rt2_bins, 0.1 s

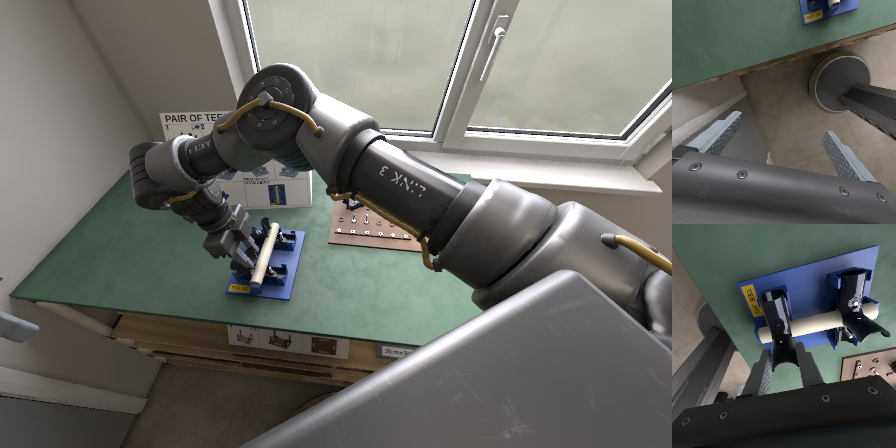R 517 6 115, -14 -22 -96, 85 -53 0, 32. L 420 291 333, 0 0 -100, -87 -50 0, 110. Base. Camera 119 -32 655, 57 -27 -77, -43 -90 0

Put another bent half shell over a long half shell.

0 128 127 126 128 128 128 202 128 128 128 128 128 128 0 128 128 128
